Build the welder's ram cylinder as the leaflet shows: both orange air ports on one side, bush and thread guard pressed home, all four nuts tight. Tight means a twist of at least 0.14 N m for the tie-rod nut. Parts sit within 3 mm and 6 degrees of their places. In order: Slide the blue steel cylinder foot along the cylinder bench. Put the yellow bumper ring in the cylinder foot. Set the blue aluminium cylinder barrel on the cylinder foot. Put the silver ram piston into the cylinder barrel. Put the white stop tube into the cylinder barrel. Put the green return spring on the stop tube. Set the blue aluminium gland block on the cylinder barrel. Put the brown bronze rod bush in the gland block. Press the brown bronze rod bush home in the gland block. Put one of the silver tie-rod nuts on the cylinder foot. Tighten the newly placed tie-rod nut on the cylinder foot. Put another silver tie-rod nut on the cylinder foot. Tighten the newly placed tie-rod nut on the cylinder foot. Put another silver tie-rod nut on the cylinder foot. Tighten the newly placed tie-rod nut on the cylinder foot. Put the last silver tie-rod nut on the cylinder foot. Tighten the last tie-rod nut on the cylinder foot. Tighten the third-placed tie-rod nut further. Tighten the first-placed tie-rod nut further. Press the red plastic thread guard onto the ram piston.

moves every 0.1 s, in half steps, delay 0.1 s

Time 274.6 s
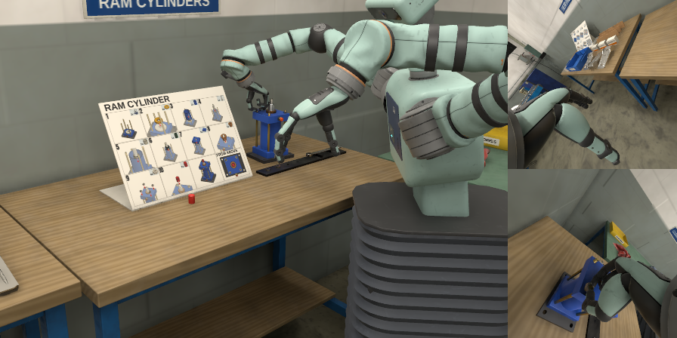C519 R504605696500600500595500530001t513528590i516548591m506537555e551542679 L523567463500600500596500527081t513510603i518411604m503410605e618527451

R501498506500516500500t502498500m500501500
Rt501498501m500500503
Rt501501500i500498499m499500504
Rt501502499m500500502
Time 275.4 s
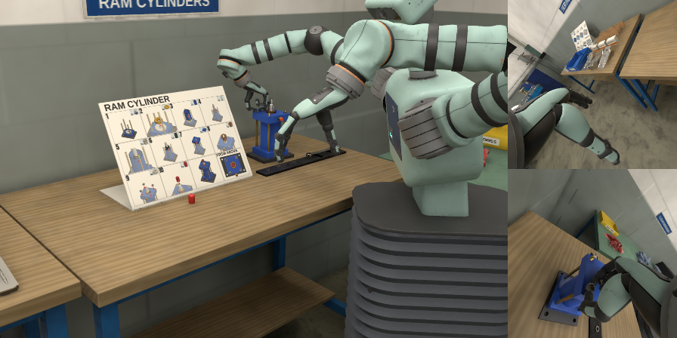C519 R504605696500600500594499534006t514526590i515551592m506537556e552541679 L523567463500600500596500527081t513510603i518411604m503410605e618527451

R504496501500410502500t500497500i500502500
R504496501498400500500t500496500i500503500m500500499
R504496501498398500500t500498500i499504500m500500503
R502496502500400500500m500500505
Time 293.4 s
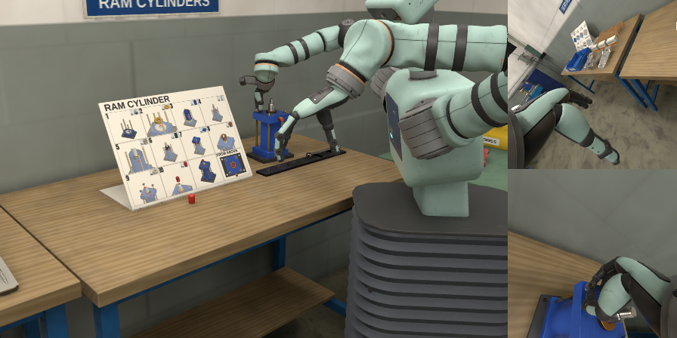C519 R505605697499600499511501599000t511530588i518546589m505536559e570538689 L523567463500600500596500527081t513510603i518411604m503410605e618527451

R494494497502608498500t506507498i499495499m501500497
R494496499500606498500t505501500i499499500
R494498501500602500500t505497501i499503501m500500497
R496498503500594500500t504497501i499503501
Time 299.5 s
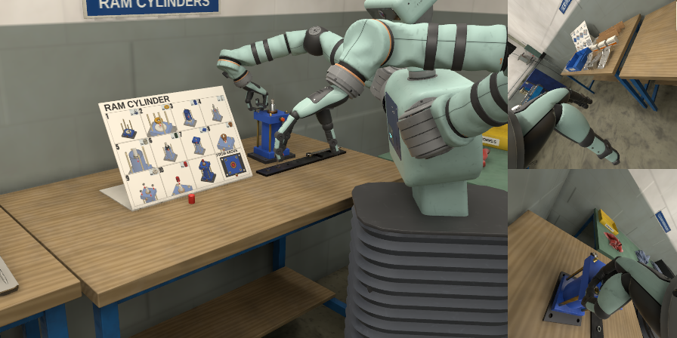C519 R504605697500600501597500523000t515532590i516543590m505537555e550542679 L523567463500600500596500527081t513510603i518411604m503410605e619527451

R503498496500446500500t499491501i498513501m500500504
R504496497500420502500t499491501i498512501m500500503
R504496499500404502500t500493501i499508501m500500504
R504498501500398500500t500496500i499506500
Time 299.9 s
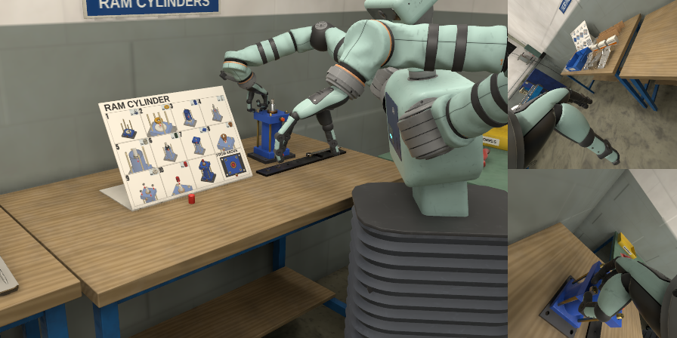C519 R504605696499600501570500571012t514522591i514557591m506536560e558538683 L523567463500600500596500527081t513510603i518411604m503410605e619527451

R503498504498398500500t501500500i500502501
R500498502498398500500t500501500i500500501
R502498502500398500500t499502499i500499500
R503498504500398500500t499508497i501493497m500500498
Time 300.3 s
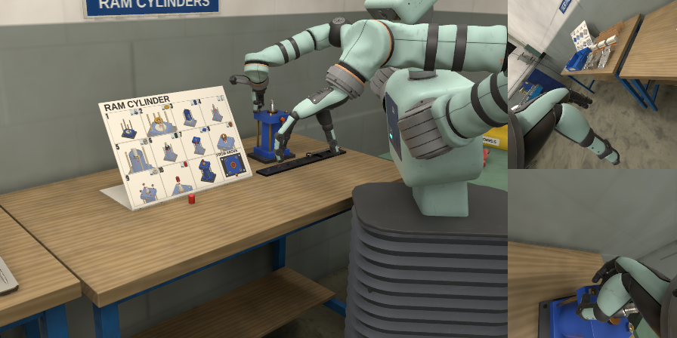C519 R503605697500600500499500600015t517520591i514559592m506536562e573537690 L523567463500600500596500527081t513510603i518411604m503410605e618527451

R504498503498398500500t499514494i502488494m500500497
R507496505498402500500t498516494i502488495
R509496509498412502500t497513495i501493498m500500497
R505498507498436502500t497494502i499507504m500500502
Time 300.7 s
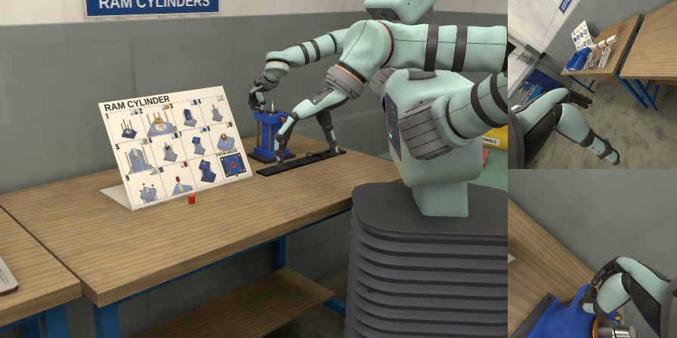C519 R503605696501600500432500573000t518530588i516548587m506536559e590542696 L523567463500600500596500527081t513510603i518411604m503410605e619527451

R503498510498472502500t495491503i498509505m500500502
R503498510498494502500t494490502i498509504m500500504
Rt494493501i499503501
hold
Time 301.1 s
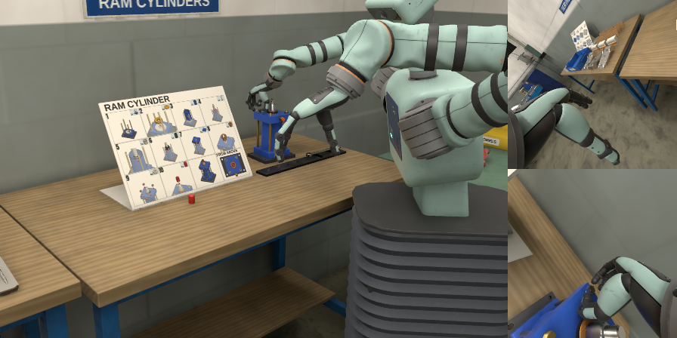C519 R504605697500600500423500563013t514521591i514557592m506536562e594544697 L523567463500600500596500527081t513510603i518411604m503410605e618527451

hold
R508498499t498499500
R512498498500506500500
R510498499500534498500t499500500
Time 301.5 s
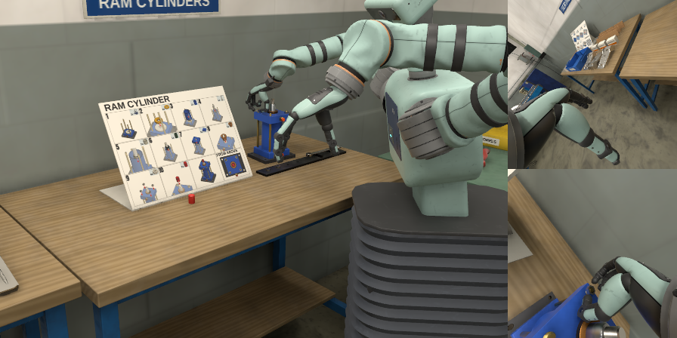C519 R504605697500600500424500565012t513521590i514557592m506536563e594544697 L523567463500600500596500527081t513510603i518411604m503410605e618527451

R508498499500564498500
R504498499500578500500e437476484
R500498498500576502500t502501500
R500496498502548500500t502502500
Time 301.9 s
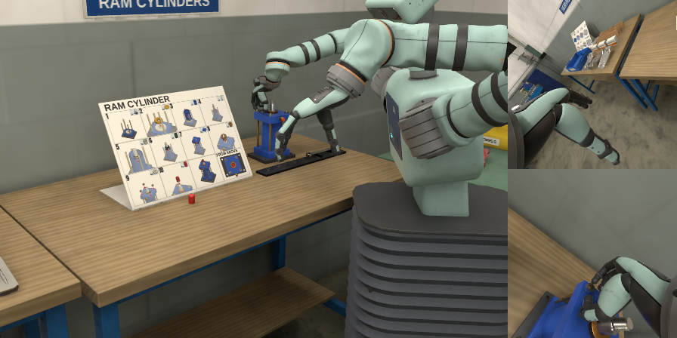C519 R505605697499600499466501594013t512521590i514557592m506536563e583540694 L523567463500600500596500527081t513510603i518411604m503410605e618527451

Rt502502500
hold
hold
R504498499500502502500t501504500i501495500
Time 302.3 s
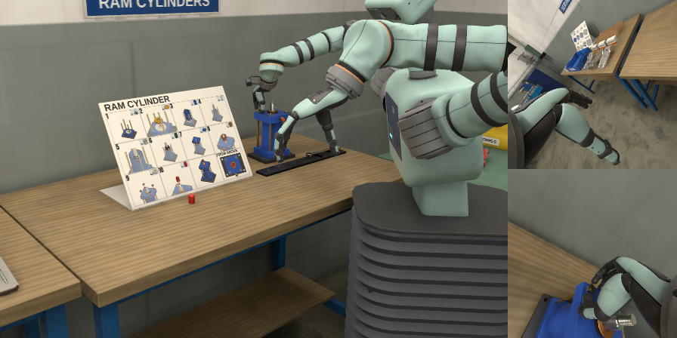C519 R505605697500600500473500596011t514522590i514557592m506536563e581539693 L523567463500600500596500527081t513510603i518411604m503410605e618527451

R502498500
R500498500500502500500i501495500
R500498500500506498500t500501500i500500499
R502498498500530500500t500505497i501493496m500500499
